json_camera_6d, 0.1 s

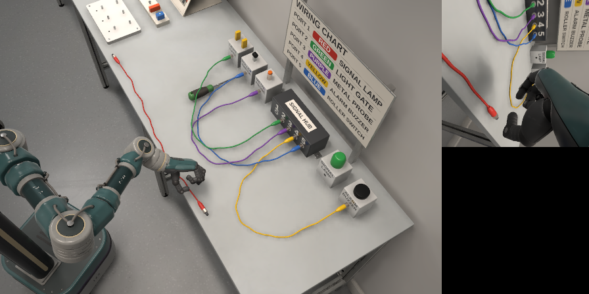R -82 131 1360, 37 87 34, 84 -47 28, 14, tips 18 26 107, 17 67 108, 6 43 74, -10 41 66, -21 39 60. Base. Camera 1300, 0 -52 -86
{"arm": {"position": [-0.082, 0.131, 1.360], "rotation": [-0.402, -0.177, 0.898, 0.837, -0.469, 0.282], "gripper": 0.014, "thumb": [0.018, 0.026, 0.107], "index": [0.017, 0.067, 0.108], "middle": [0.006, 0.043, 0.074], "ring": [-0.010, 0.041, 0.066], "little": [-0.021, 0.039, 0.060]}, "base": [0.000, 0.000, 0.000]}

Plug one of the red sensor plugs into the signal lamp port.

{"arm": {"position": [-0.076, 0.146, 1.365], "rotation": [-0.403, -0.177, 0.898, 0.837, -0.469, 0.283], "gripper": 0.014, "thumb": [0.018, 0.026, 0.107], "index": [0.017, 0.067, 0.107], "middle": [0.006, 0.043, 0.074], "ring": [-0.010, 0.041, 0.066], "little": [-0.021, 0.039, 0.059]}, "base": [0.000, 0.000, 0.000]}
